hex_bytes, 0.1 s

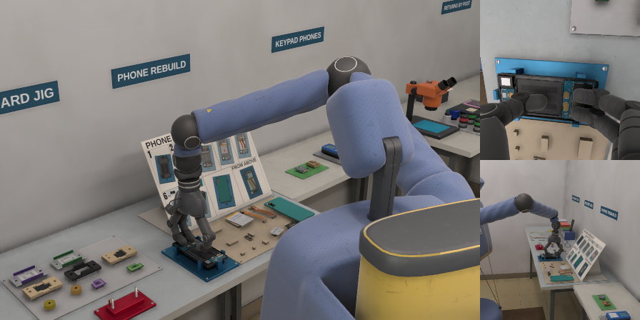R -122 906 1481, 5 100 -6, -68 8 73, 36, tips 0 -31 159, 15 27 156, -15 27 157. Base. Camera 935, 0 40 92, 100 -1 0

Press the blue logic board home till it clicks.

802802805800800800BF280080080080080D808800800800800800800
